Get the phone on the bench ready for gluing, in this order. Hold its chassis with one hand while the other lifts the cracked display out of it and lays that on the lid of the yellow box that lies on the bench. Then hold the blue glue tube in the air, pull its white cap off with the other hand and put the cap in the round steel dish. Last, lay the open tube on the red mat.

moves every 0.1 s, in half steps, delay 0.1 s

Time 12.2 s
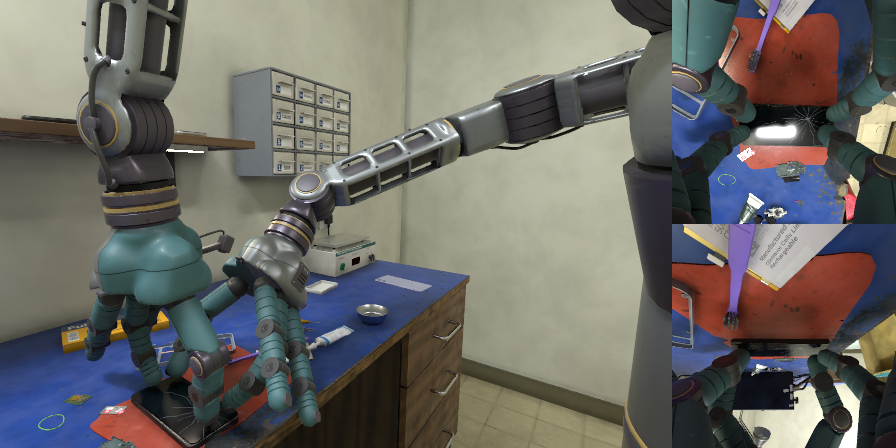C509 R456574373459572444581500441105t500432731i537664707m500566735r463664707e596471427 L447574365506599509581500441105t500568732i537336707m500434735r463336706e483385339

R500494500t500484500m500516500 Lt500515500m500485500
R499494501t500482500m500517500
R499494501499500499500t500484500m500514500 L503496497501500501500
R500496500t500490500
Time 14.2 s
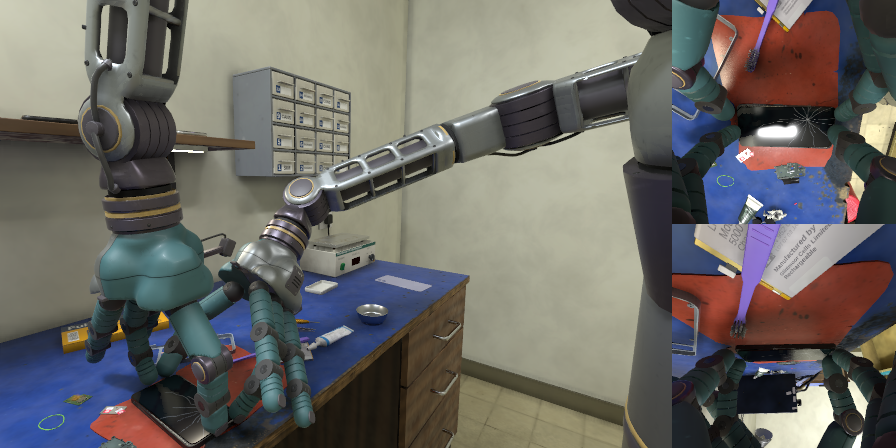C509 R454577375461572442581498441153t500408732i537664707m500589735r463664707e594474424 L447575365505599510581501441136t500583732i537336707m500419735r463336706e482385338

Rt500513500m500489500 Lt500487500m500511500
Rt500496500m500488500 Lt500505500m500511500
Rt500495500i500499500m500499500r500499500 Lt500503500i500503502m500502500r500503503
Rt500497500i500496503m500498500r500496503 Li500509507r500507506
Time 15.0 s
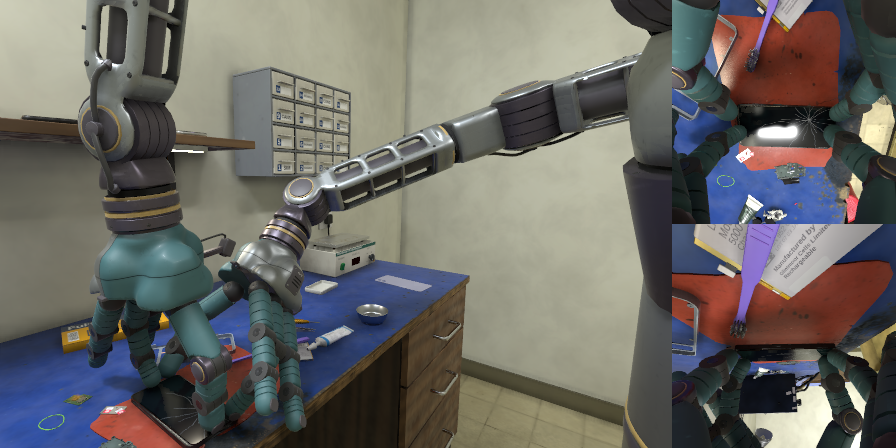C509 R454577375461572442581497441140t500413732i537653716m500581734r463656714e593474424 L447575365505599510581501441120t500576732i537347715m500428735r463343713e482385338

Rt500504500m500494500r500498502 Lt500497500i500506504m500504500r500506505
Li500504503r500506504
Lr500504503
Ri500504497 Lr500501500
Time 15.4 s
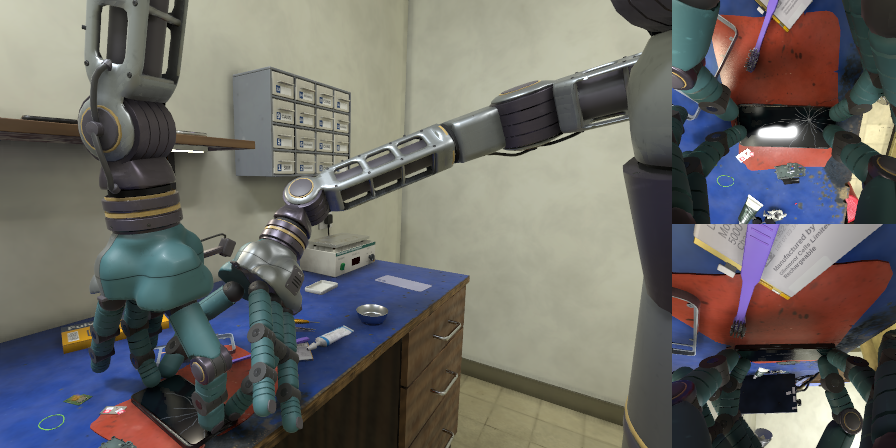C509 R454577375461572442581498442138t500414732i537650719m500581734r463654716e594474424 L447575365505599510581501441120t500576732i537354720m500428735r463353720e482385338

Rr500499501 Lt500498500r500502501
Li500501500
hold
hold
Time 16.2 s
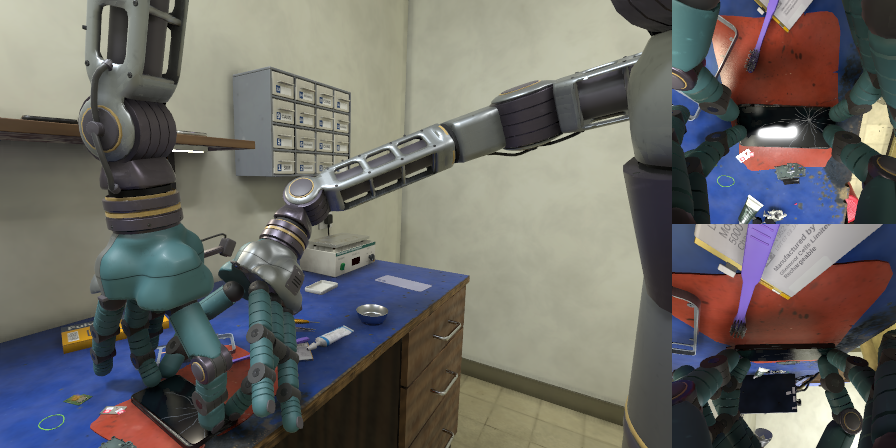C509 R454577375461572442581498442138t500415732i537648720m500581735r463652717e594474424 L447575365505599510581501441120t500576732i537357722m500428735r463357722e482385338

Rt500503500r500498501 L497494494i500503502r500504502
Rr500494504 L495496491i500502501
Ri500499501r500493504 L495496489
L495494489
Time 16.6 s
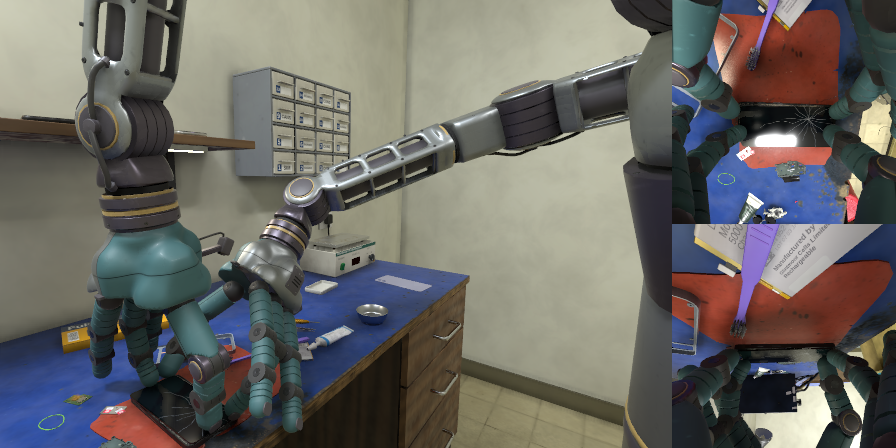C509 R454577375460572442581498441137t500415732i537650719m500581734r463647720e594474424 L446575364505599509581501441120t500576732i537361725m500429735r463361725e482385337

Rr500495503 L493494487
Ri500500499r500495503 L490494484
L489490483
Ri500499500r500498501 L489484483
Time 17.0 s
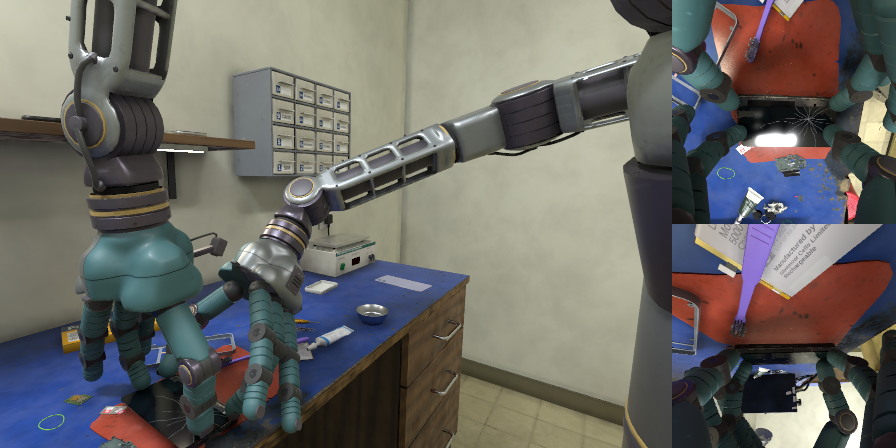C509 R454577375460572443581498441137t500415732i537648720m500580734r463640725e594474424 L444574361505599509581501441120t500576732i537361725m500429735r463361725e482385335

Ri500493504 L490476484
Ri500491506 L493472484
L496478490
hold
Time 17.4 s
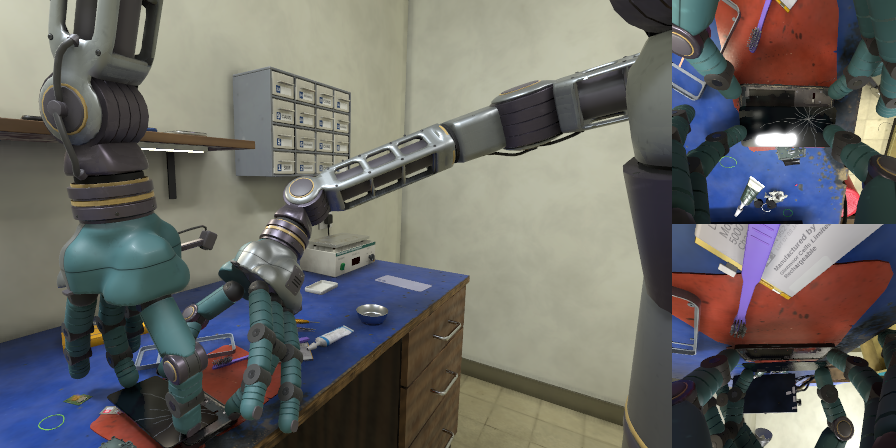C509 R454577375460572442581498442137t500415732i537642723m500580734r463638725e594474424 L442570358505599510581502441120t500576732i537361725m500429735r463361725e484382332

L501498499
hold
L500496500
L489492505501494499500
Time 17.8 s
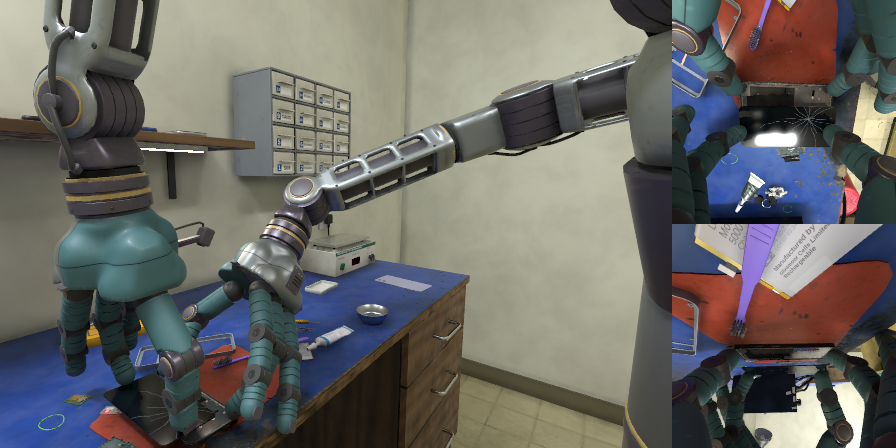C509 R454577375460572442581498442137t500415732i537642724m500580734r463638725e594474424 L442570358505599510581501441120t500576732i537361725m500429735r463361725e484383332

L476488512504484496500
L461484518507478496500
L453484520510472496500
L449482524513470496500
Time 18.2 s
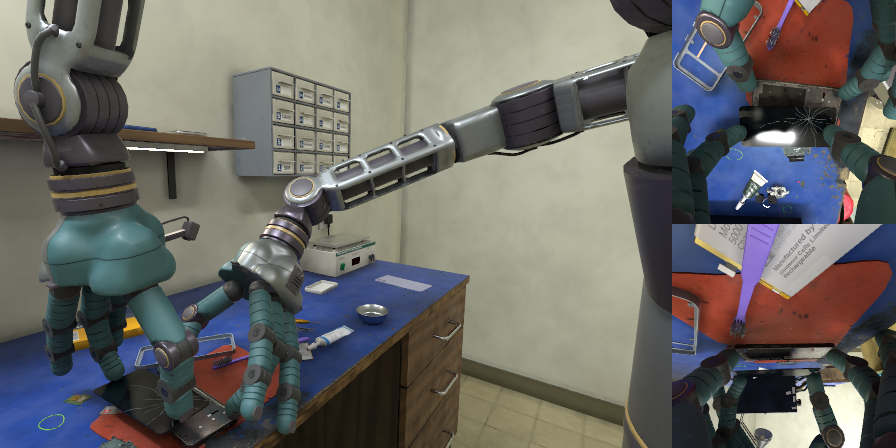C509 R454577375460572443581498442137t500415732i537641724m500580734r463638725e594474424 L435568361506599513588501452120t500576732i537361725m500429735r463361725e482385331

L447482526513468496500
L446480527513468496500
L446480527514468497500
L446482530514468500500
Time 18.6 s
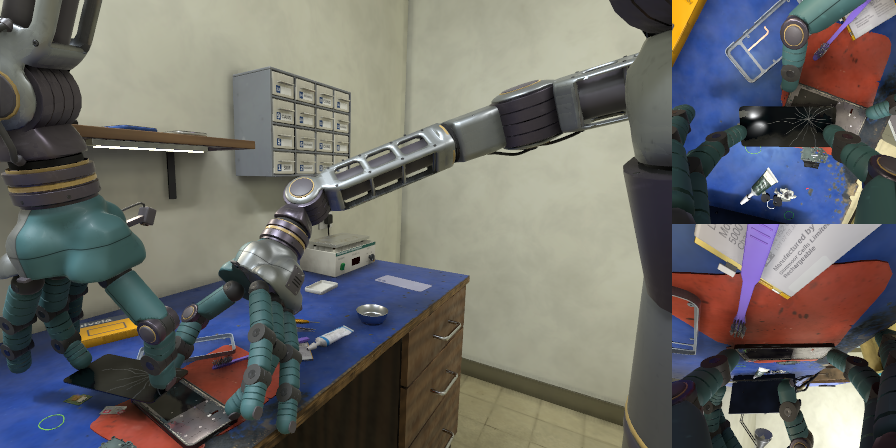C509 R454577375460572443581498441137t500415732i537641724m500580734r463638725e594474424 L423565367506597523597500475120t500576732i537361725m500429735r463361725e480389328

L448486533514466500500
L451488541513466502500
L452488548511466503500
L455490557511466503500
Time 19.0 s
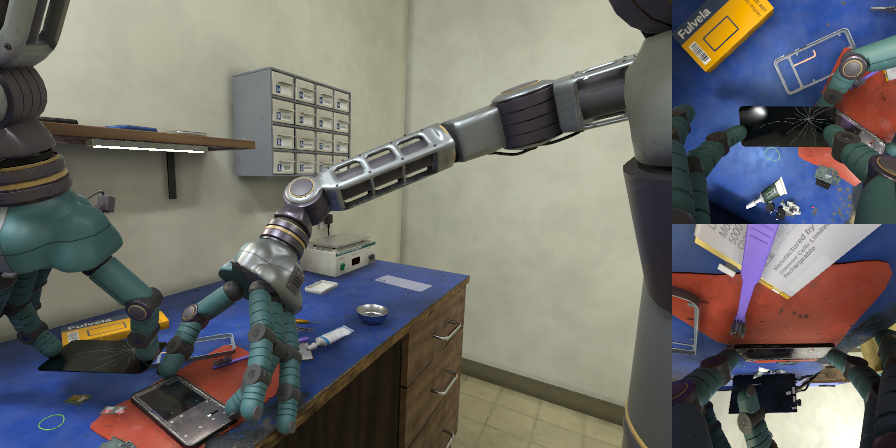C509 R454577375460572443581498441137t500415732i537641724m500580734r463638725e594474424 L412563376500595532600500500120t500576732i537361725m500429735r463361725e478392328

L458494563510466504500
R501498499 L460498571510466504500
L463500580507466504500
L467502587506466506500
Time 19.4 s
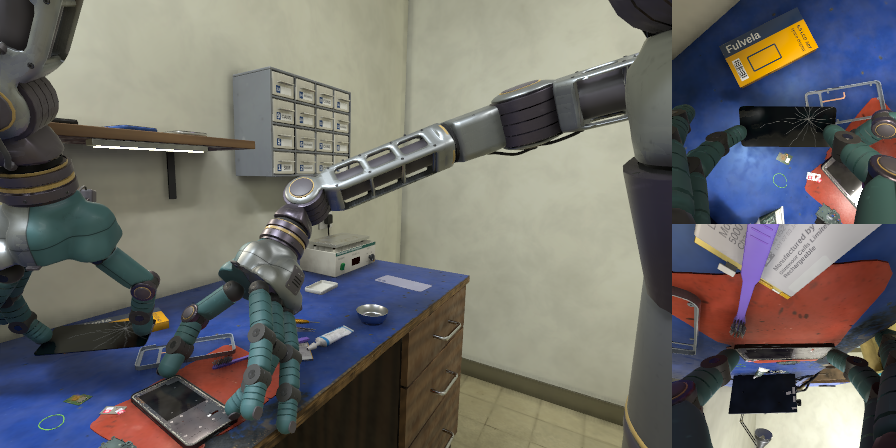C509 R454577375460572443581498441137t500415732i537641724m500580734r463638725e594474424 L401562390491592537597500525120t500576732i537361725m500429735r463361725e476395335

L470504593506468506500
L471506588504470504500
L476504582503472506500
L480504572503476506500
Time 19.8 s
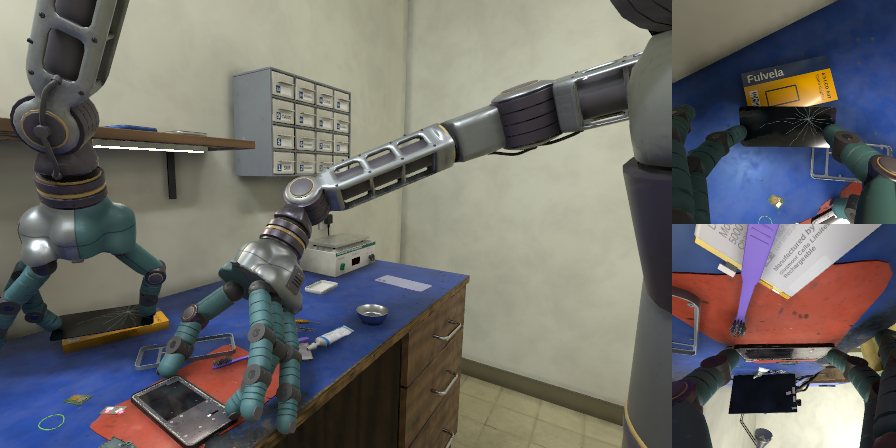C509 R454577375460572443581498441137t500415732i537642724m500580734r463638725e594474424 L394564409481591537588499548120t500576732i537361725m500429735r463361725e476399349

L483502563501478504500
L483502552501482504500
L489500544501486504500
L494496522501492504500
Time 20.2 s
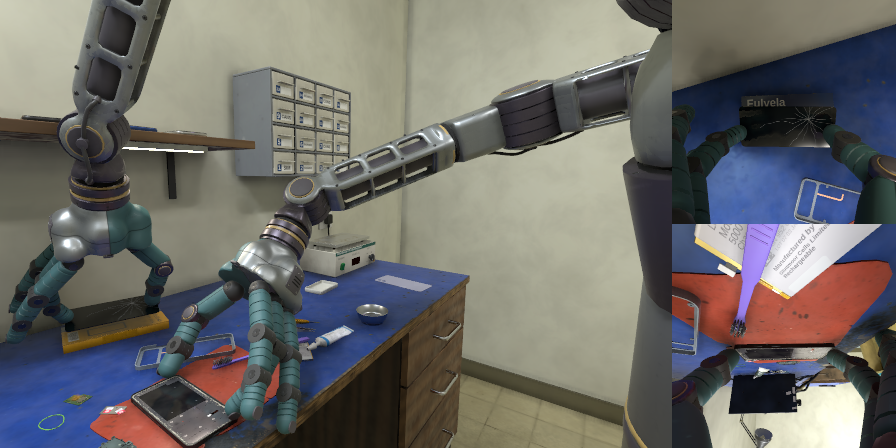C509 R454577375460572443581498441137t500415732i537642724m500580734r463638725e594474424 L389566422474590534579500561120t500576732i537361725m500429735r463361725e478402361

hold
hold
L503496497
L504498499
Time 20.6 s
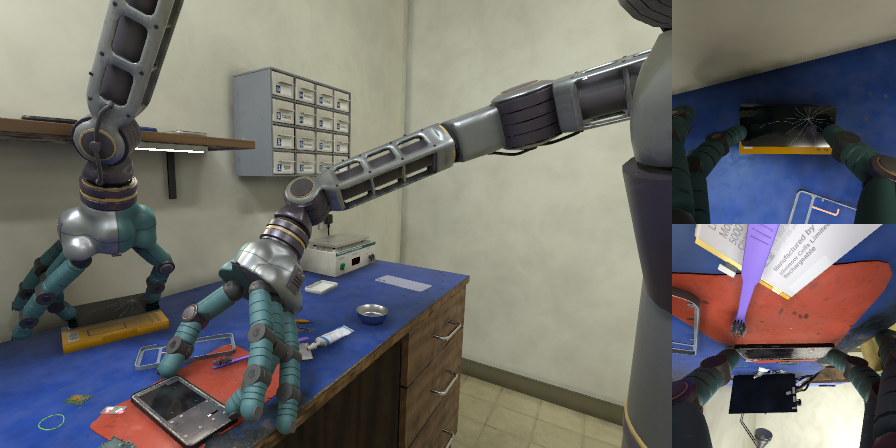C509 R454577375460572443581498441137t500415732i537642724m500580734r463638725e594474425 L389566424472590534578501563120t500576732i537361725m500429735r463361725e478402362

L504508499
L503516497
L503522497
L501520499
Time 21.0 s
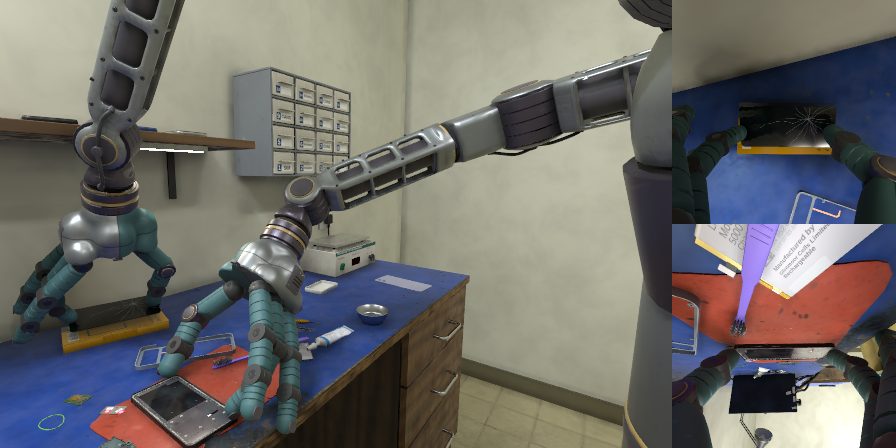C509 R454577375460572443581498441137t500415732i537642724m500580734r463638725e594474424 L389569424472590534578500563120t500576732i537361725m500429735r463361725e477404362

L501518499
L501512499
L501504499
hold
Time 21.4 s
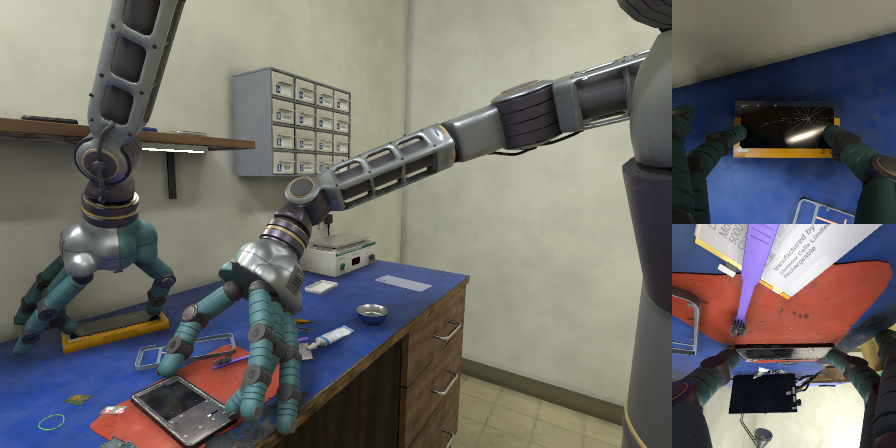C509 R454577375460572443581498441137t500415732i537642724m500580734r463638725e594474424 L389573424472590534578501563120t500577732i537361725m500429735r463361725e475407362

hold
Ri500499500m500495500r500502499 Lt500498500m500503500
Rt500499500i500506496m500500501r500512492 L503498500t500500501m500501500
Rt500497500i500516489m500505500r500520486 Lt500501500m500499500
Rt500496500i500520485m500506500r500520485 L503496500t500502500m500498500
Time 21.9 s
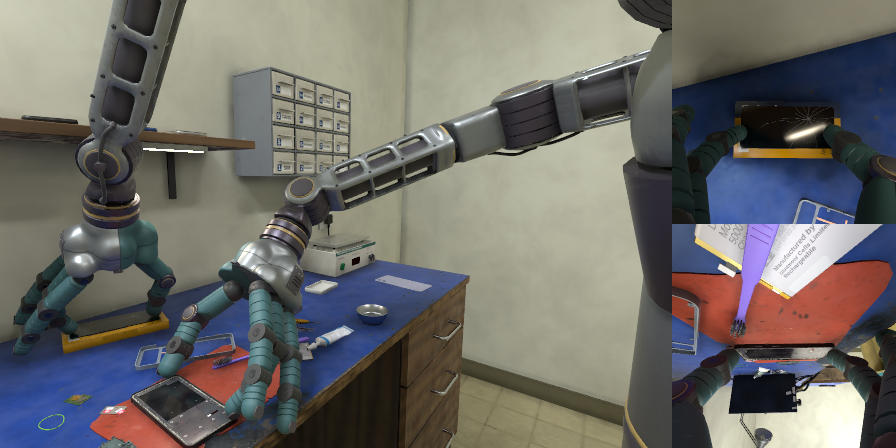C509 R454577375460572443581498441138t500414732i537645721m500581735r463646721e594474424 L389573424472590534578501563120t500577732i537361725m500429735r463361725e476407362

R503496497t500496500i500515488r500514489 Lt500503500m500497500
R503492497i500508493 L501494499t500504500m500496500
R503486497t500498500 L503490497t500505500i500490494m500491500r500490494
R501480499t500499500 L503486497t500503500i500483488r500483489
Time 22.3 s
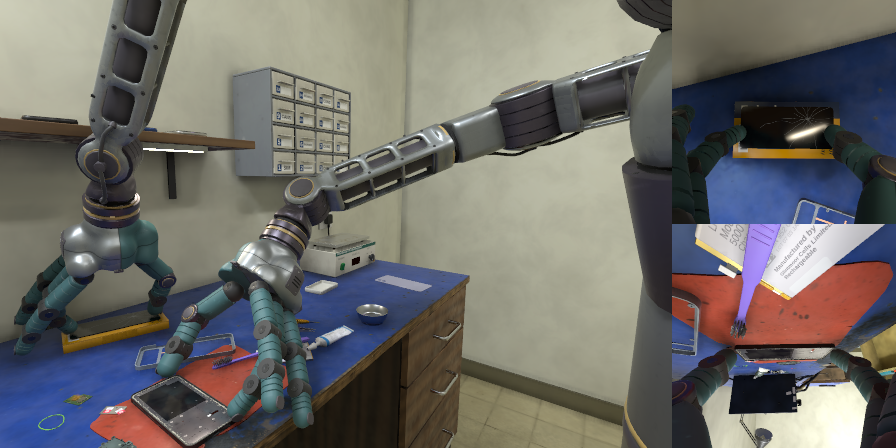C509 R454576375460572442581498441147t500411732i537663707m500586735r463663707e594473425 L389573424472590534578501563126t500580732i537361725m500426735r463361724e476407362

R501472499t500500499r500501499 L501478499i500482487m500496500r500482487
R503468500t500501500 L501474499i500486489r500487489
R503476500 Li500491493r500491493
L504492499i500495496
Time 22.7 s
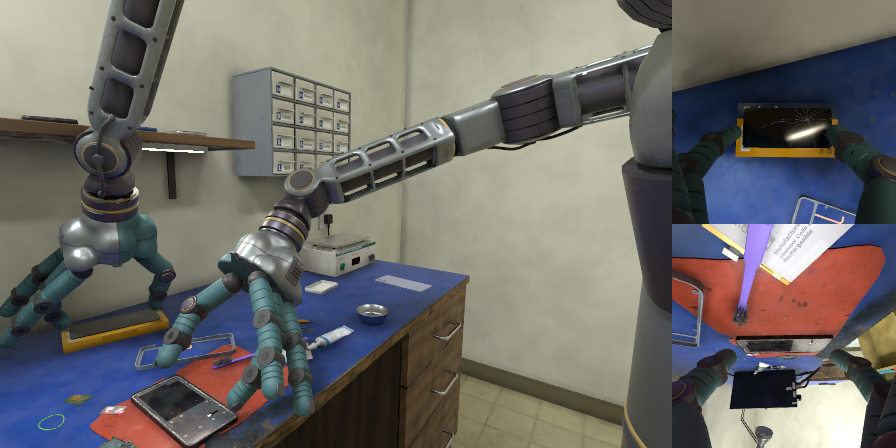C509 R454571375460572443581498441147t500411732i537664707m500586735r463664706e594470426 L389569424472590534578501563133t500581732i537340710m500420735r463340710e477404362

R502498496 Lr500498498
R502498496500500500500 Li500499499
R503496497 Lr500497497
Lr500496496
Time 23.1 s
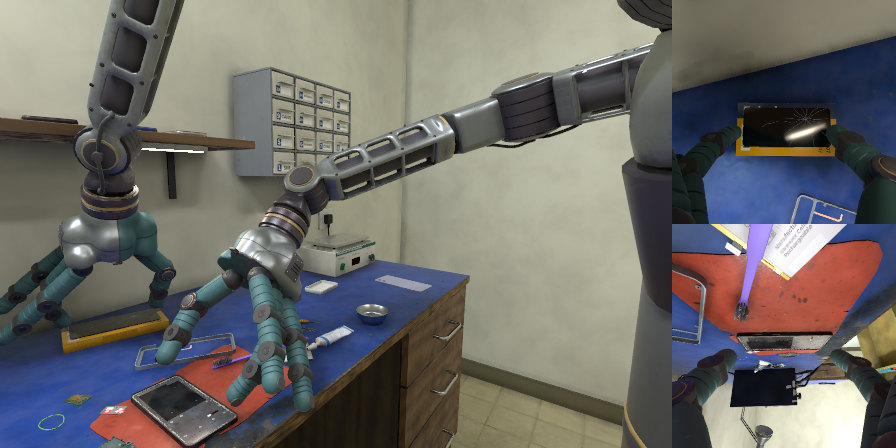C509 R454572375461572443581497441146t500411732i537664707m500586735r463664706e594470426 L389569424472590534578500563133t500582732i537336707m500420735r463341712e477404362

Lr500496496
L503494497r500494494
Lr500496496
Lr500496496
hold
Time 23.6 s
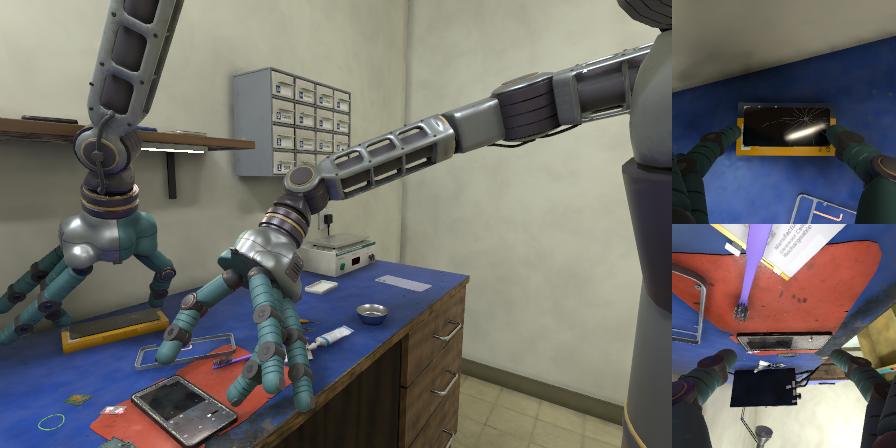C509 R454571375461572443581498441146t500411732i537664707m500586735r463664706e594470426 L389569424472590534578501563133t500582732i537336707m500420735r463342713e477404362

Lr500496496
Lr500496496
R510484507t500505500m500494500 L509492495500502500500t500495500m500505500r500491492
R521462525t500511500m500489500 L516486488499504499500t500489500m500511500
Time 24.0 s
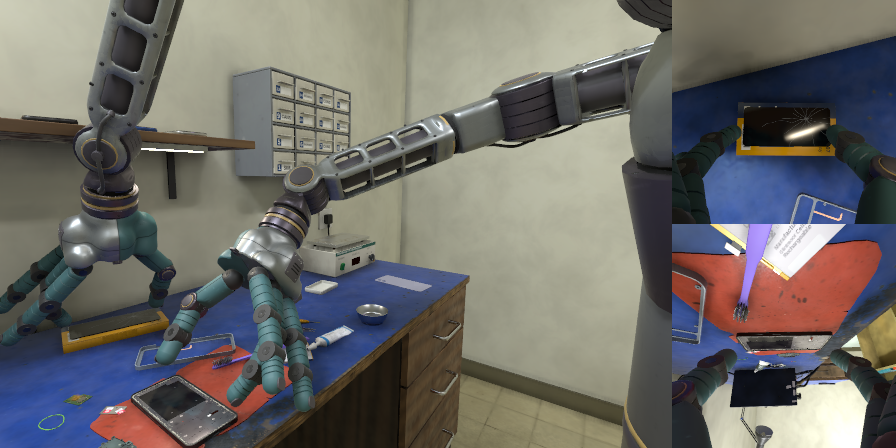C509 R455571375461572443581497441144t500412732i537664707m500585734r463664706e595469427 L389569424473590534578500562132t500581732i537336707m500421735r463345714e477403361

R534440545t500511500m500488500 L526480481497506500500m500511500r500491492
R543428556500502500500t500508500m500488500 L534476475497508500500t500492500m500512500
R550430563499506496500t500505500m500488500 L545476468497512497500m500512500
R555440569499514493500t500505500m500488500 L549472464496514496500t500496500m500512500
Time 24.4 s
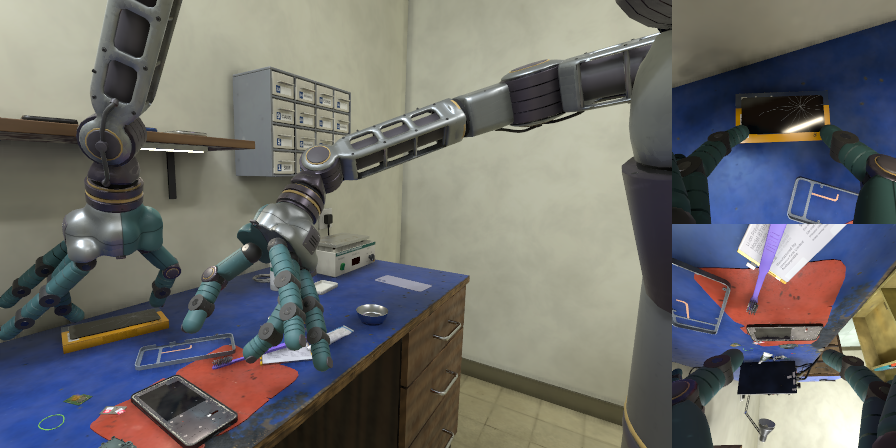C509 R463558386459572445579498438118t500423732i537664707m500569734r463664706e605458437 L396565419475591534582502557106t500571732i537336707m500436735r463340710e479397357

R559458571497522491500t500507500m500488500 L555472464496516496500t500492500m500512500
R561474569496528490500t500509500m500488500 L563476470494518494500t500489500m500512498
R558484566497530489500t500509500m500488500 L568482476493520496500t500489499m500512490
R555486563496530487500t500511500m500488500 L571486485493522496500t500488499m500512484
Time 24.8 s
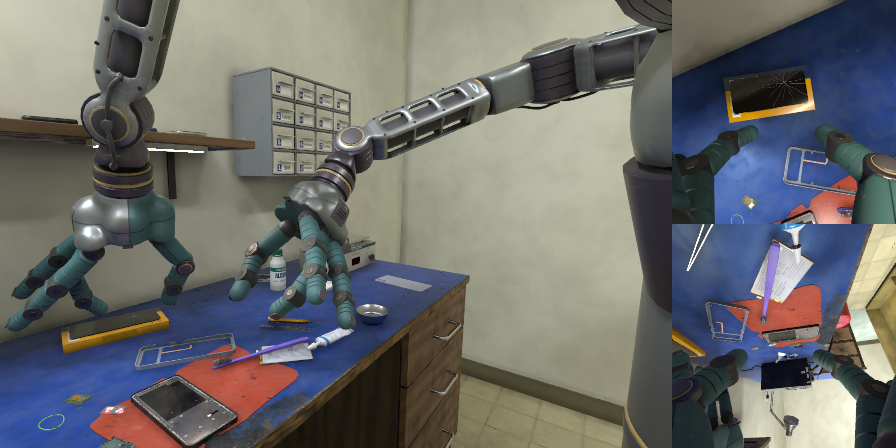C509 R475552402452574453564492423095t500431732i537664707m500554734r463664706e620445447 L409561413480592533589503546080t500561732i537336706m500453731r463340710e482389352

R554488562496530487500t500512500m500488500 L572492489492524494500t500488494m500511480
R554490562496530487500t500512500m500488500 L572494495490524496500t500488488m500509486
R555490561496530490500t500512500m500488500 L572498500490524496500t500489484m500503493
R555490561496532490500t500512500m500488500 L571500502490524496500t500488481m500502498
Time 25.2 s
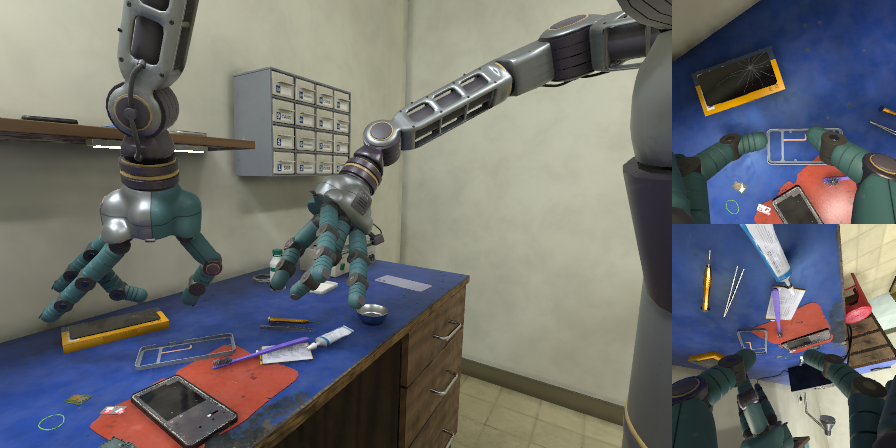C509 R486551416447576463542485411066t500445732i537664707m500539735r463664706e631433451 L424560412487595530595504529052t500545721i537336706m500465711r463340710e486383353

R555488561495532489500t500512500m500489500 L571502504490524496500t500492492i500501501m500502498r500497497
R552488561495530489500t500512500m500495500 L571502504490524498500t500495501i500507506m500510495r500501500
R554490562493530490500t500513500m500496500 L569504506490524498500t500504503i500499500m500500501r500496496
R554490559493530490500t500513500 L569504509490524498500t500502496i500498498m500497502
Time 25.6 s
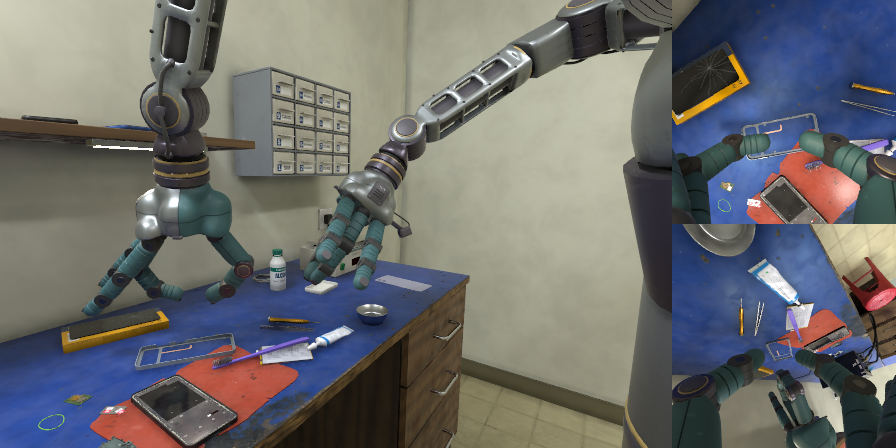C509 R497549429444578472517478404042t500459732i537664707m500530735r463664706e640421452 L439561413493596526599504512038t500537713i537339710m500471708r463344714e490380358

R555490561495530491500t500502499m500495499r500499501 L569502509490524498500t500501497i500497497m500498501
R552488561493530493500t500509497i500494505m500484495r500494506 L569502506492522500500t500494496i500506505m500510496r500497498
R552490561490530493500t500505500i500501500m500501500r500501500 L569502506492522500500t500500498i500499500m500499500r500494495
R552490561490530493500t500508498i500498502m500492497r500497502 L571504507490524501500t500499499m500496502r500494494
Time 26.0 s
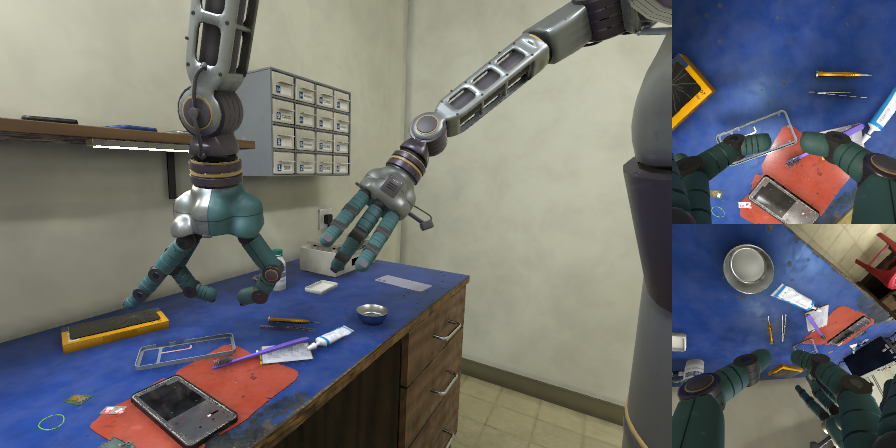C509 R508548443443579480493471404023t500469731i537661709m500520732r463662709e648412452 L453563415496598521600505494035t500536708i537339709m500473708r463339710e495377364

R554490562492530494500t500498501i500503497m500508502r500502498 L571504510490524501500r500496497
R552490561492532494500t500499501m500506502r500504496 L569504509490522501500r500497497
R552490561492532494500i500502498r500504496 L569502506490522501500r500497497
R552490561493530496500r500506494 L569502506490522501500
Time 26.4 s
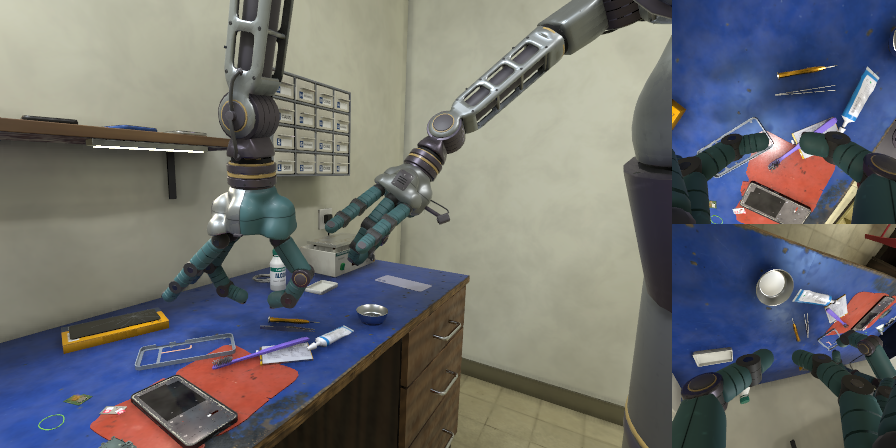C509 R519546457441580489469465412030t500469731i537664707m500527734r463659711e655406451 L468564417498599515597506476041t500536708i537336707m500467711r463336707e501375373

R555490561492530497500 L569504509491522503500
R552490561490530498500r500504496 L569504509491522503500
R552490561490530498500r500504496 L566502506491522503500
R552490561490530498500r500504496 L561502506493520504500
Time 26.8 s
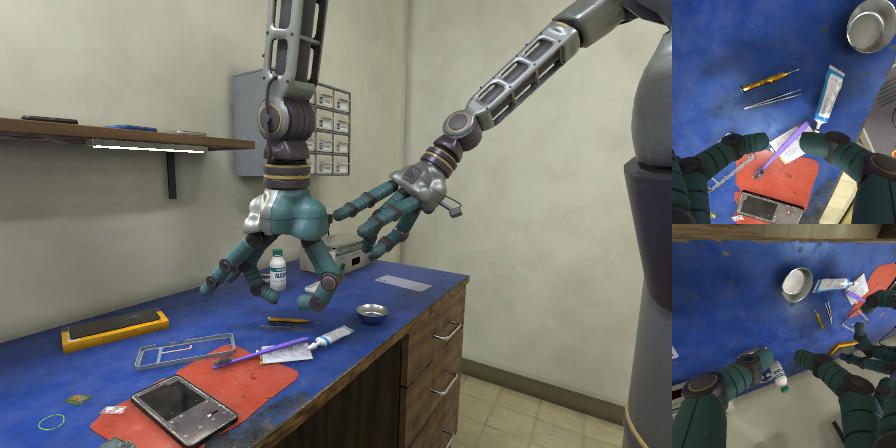C509 R530545471441580496450459424030t500469732i537664706m500527734r463657713e663402451 L482566418498599510591506460041t500536708i537336707m500467711r463336706e509373383

R547490555492528500500r500504496 L555502505493518504500
R546492551494526500500r500504496 L551502504494516503500
R541492546494524500500r500508493 L548502504494516503500
R535492539494522500500 L544502502494514503500
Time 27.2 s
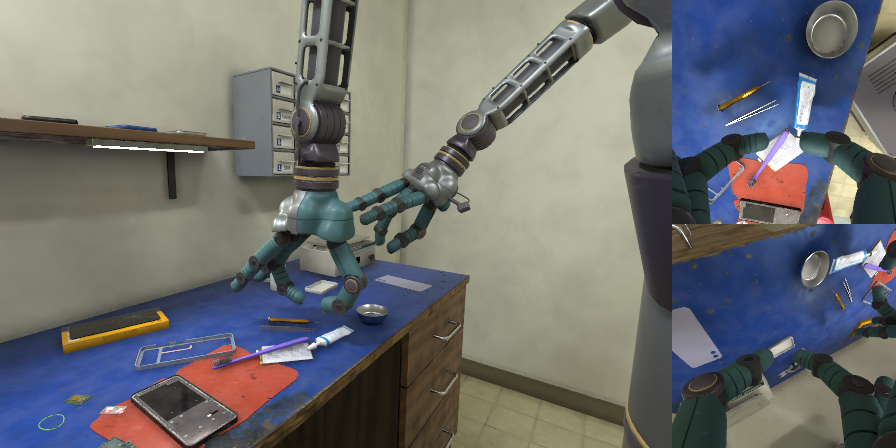C509 R539544483440580503436454439030t500469732i537664706m500527734r463656714e669399450 L493567420496600507585507448041t500536708i537336707m500467711r463336706e517373391

R528494529497516500500 L541500502494512503500
R515496513r500506494 L535500502497512503500
L524500502499508501500
Rr500505495 L513498499
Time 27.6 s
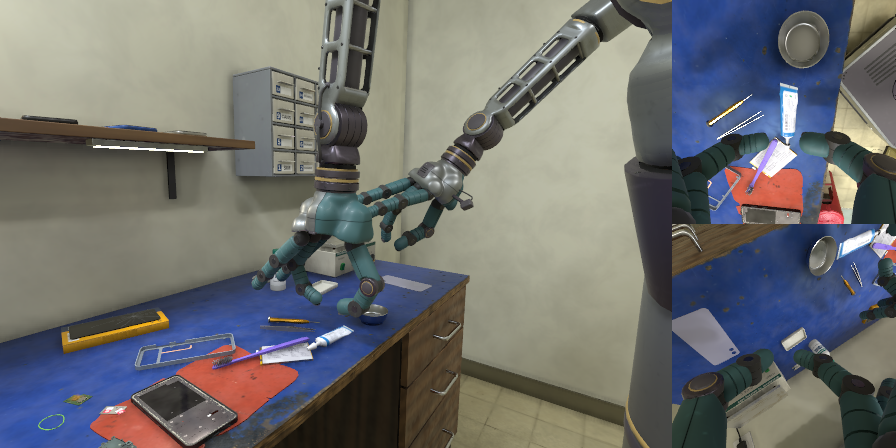C509 R543544487440580506432453444030t500469732i537664706m500527734r463660711e671398450 L500568420494600505581508441041t500536708i537336707m500467711r463336706e524372397

R500496497500500500500r500504496
Rr500504496 L501496499
hold
Rr500504496
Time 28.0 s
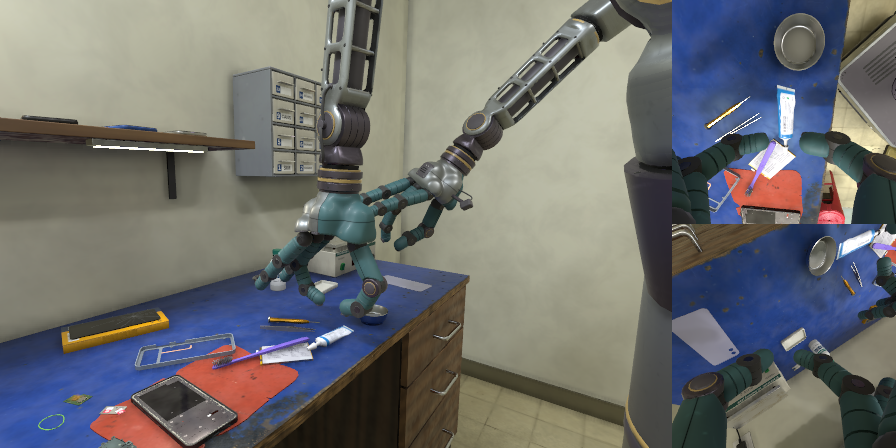C509 R543543487440580506432453444030t500469732i537664706m500527734r463658712e670398450 L500568421494600505581507441041t500536708i537336707m500467711r463336706e524372397

Rr500504496 L501500499
Rr500504496 L501516499
Rr500504496 L501536499
Rr500508493 L501548499500498500500
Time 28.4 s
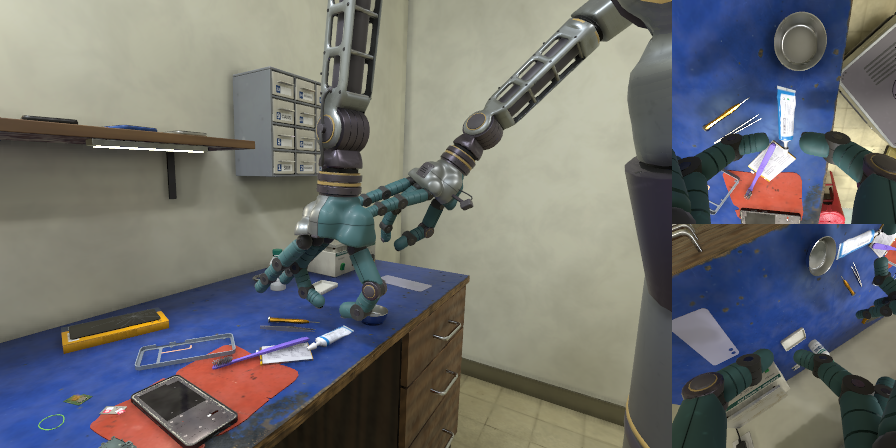C509 R543543487440580506432453444030t500469732i537664706m500527734r463655714e670398450 L500572420495600504581507442041t500536708i537336707m500467711r463336706e522376400

L500548500
L501540499
Rr500506495 L504530499
L503520497
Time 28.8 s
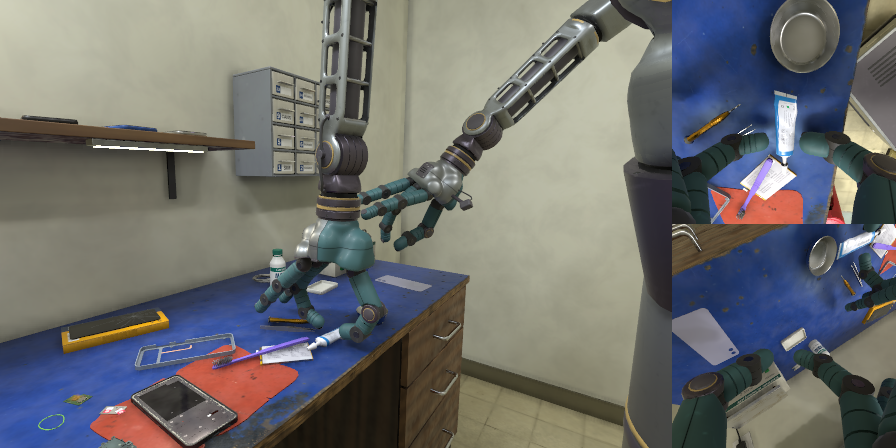C509 R543544487440580506432453444030t500469732i537664706m500527734r463662709e670398450 L500582421495600504581507442041t500536708i537336707m500467711r463336706e518385405

Rr500502498 L501512499
L501504499
hold
Lt500501500
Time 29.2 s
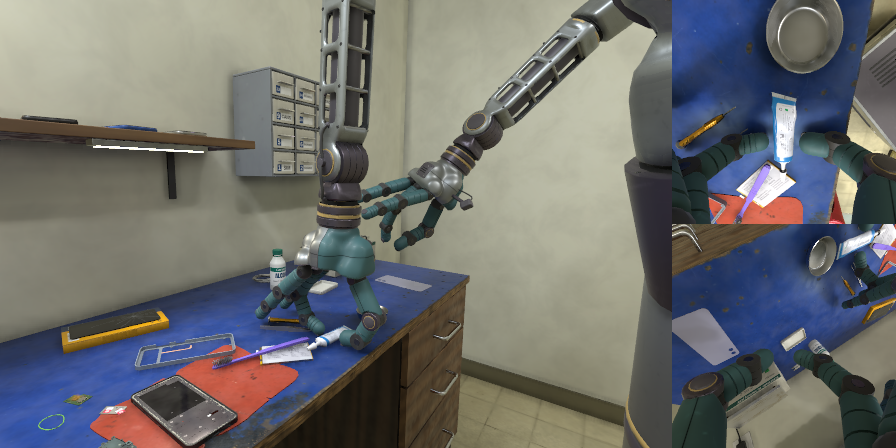C509 R543543487440580506432453444030t500469732i537664706m500527734r463664707e670398450 L500584420495600504581507442041t500536707i537336707m500467711r463336706e517387405

L500500500
Lt500498501m500503500
Lt500496501m500505500
Lt500496501m500505500
Lt500496501m500505500
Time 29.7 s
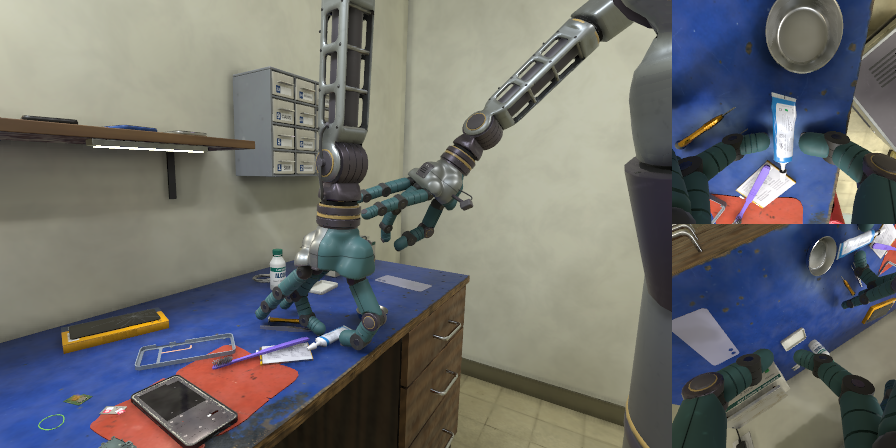C509 R543543487440580506432453444030t500469732i537664706m500527734r463664707e670398450 L500584421495600504581506442035t500534707i537336707m500470711r463336706e517387405

Lm500505500
Lt500497501m500505500
Lt500497500m500505500
Lt500497500m500505500
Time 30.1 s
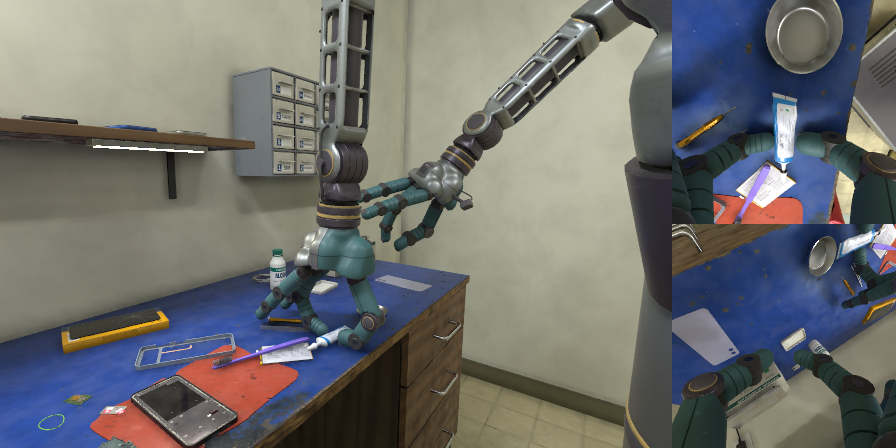C509 R543543487440580506432453444030t500469732i537664706m500527734r463664707e670398450 L501584421495600504581506442026t500530708i537336707m500476711r463336706e517387405

Lt500496500m500505500
Lt500501500i500501501m500502499r500501501
Lt500499499i500506505m500504497r500506505
Li500508507r500509508
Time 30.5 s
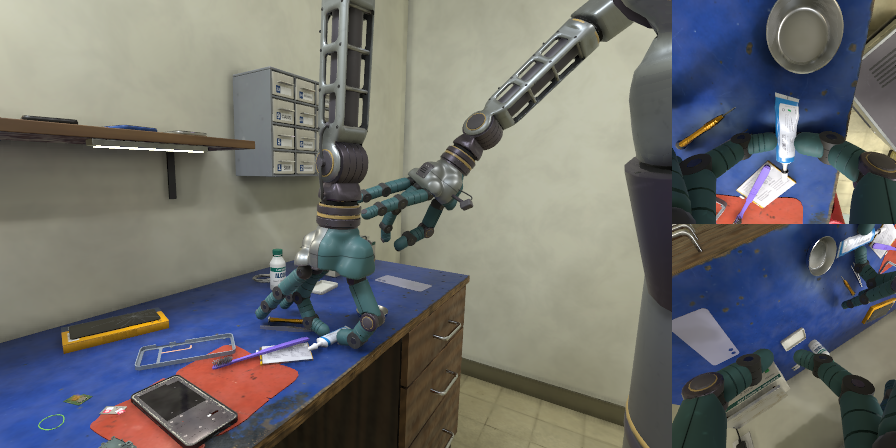C509 R543544487440580506432453444030t500469732i537664706m500527734r463664707e670398450 L500584421495600504581507442022t500529707i537338708m500479710r463337708e517387405

Lt500497499i500509508m500504498r500510508
Lt500497500i500509507r500509507
Li500504503
Lr500506504
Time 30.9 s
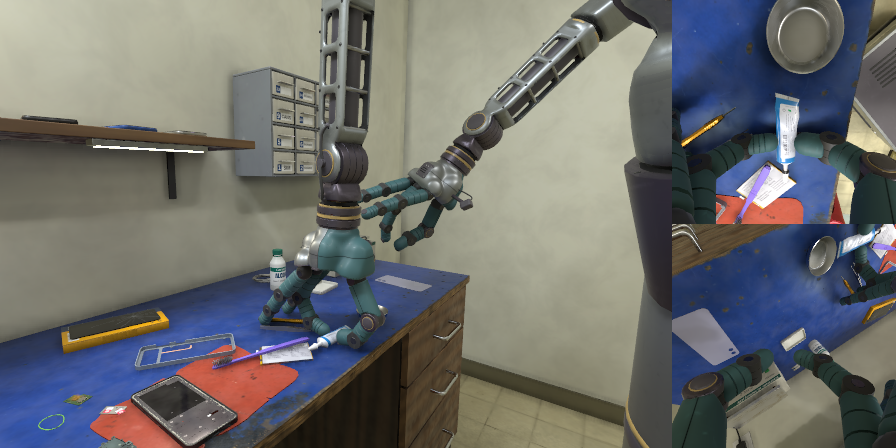C509 R543543487440580506432453444030t500469732i537664706m500527734r463664707e670398450 L500584421495600504581507442021t500529707i537349717m500480710r463349717e517387405

Li500503502r500505503
hold
Li500504503r500502501
Li500503502r500501501
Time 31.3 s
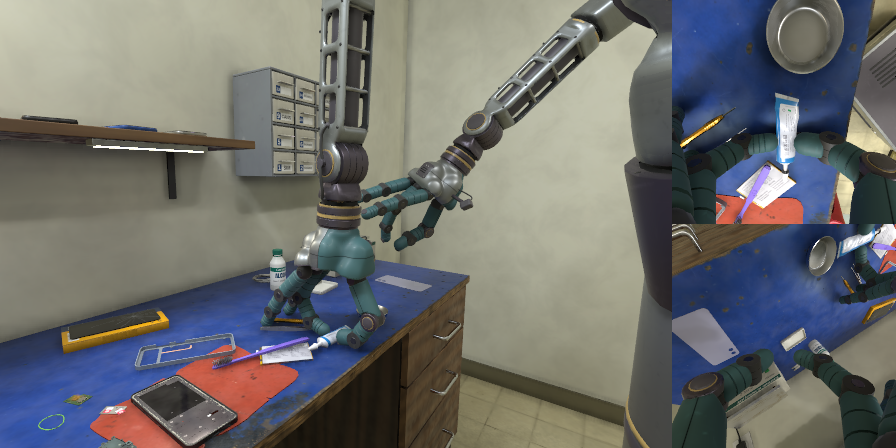C509 R543543487440580506432453444030t500469732i537664706m500527734r463664707e670398450 L500584421495600504581507442021t500528707i537351719m500480710r463354720e517387405

hold
hold
L501494499r500499499
L503490497i500498498r500497498
L503484497t500497499i500497497m500504499r500496497
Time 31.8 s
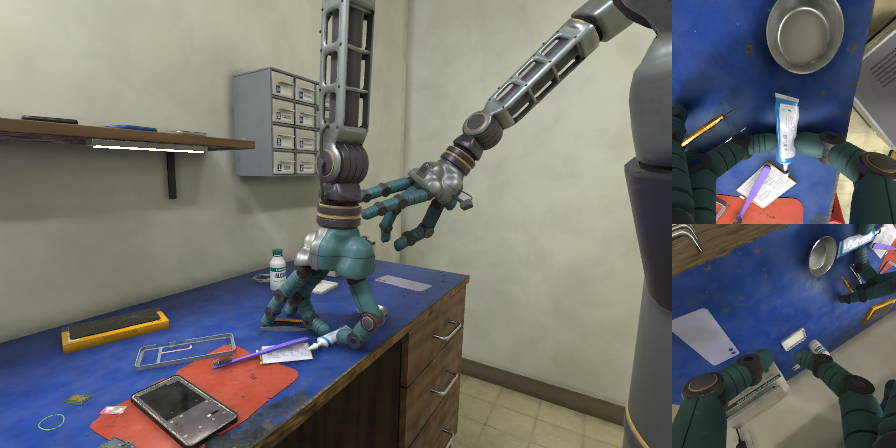C509 R543544487440580506432453444030t500469732i537664706m500527734r463664707e670398450 L500584421495600504581507442021t500528707i537353720m500480710r463354720e517386405

L501478499500498500500t500496498i500497498m500505499
L501472499499492501500i500499500r500499500
L503466500499486501500t500495498i500502502m500506498r500502501
L503456500496480501500t500494498i500504503m500507498r500504503
